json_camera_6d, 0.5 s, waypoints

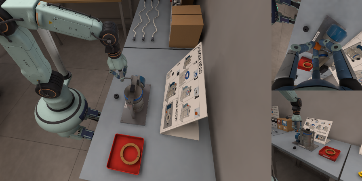R -77 -73 747, 10 58 81, 98 7 -18, 16, tips 0 -14 147, 17 6 149, -16 5 149. Camera 731, -9 -58 -81
{"arm": {"position": [-0.077, -0.073, 0.747], "rotation": [0.161, -0.810, 0.564, 0.982, 0.072, -0.177], "gripper": 0.016, "thumb": [0.000, -0.014, 0.147], "index": [0.017, 0.006, 0.149], "middle": [-0.016, 0.005, 0.149]}}

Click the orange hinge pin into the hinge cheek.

{"arm": {"position": [-0.050, -0.070, 0.742], "rotation": [0.161, -0.810, 0.564, 0.981, 0.070, -0.179], "gripper": 0.002, "thumb": [0.000, -0.012, 0.146], "index": [0.001, 0.003, 0.144], "middle": [0.000, 0.003, 0.144]}}
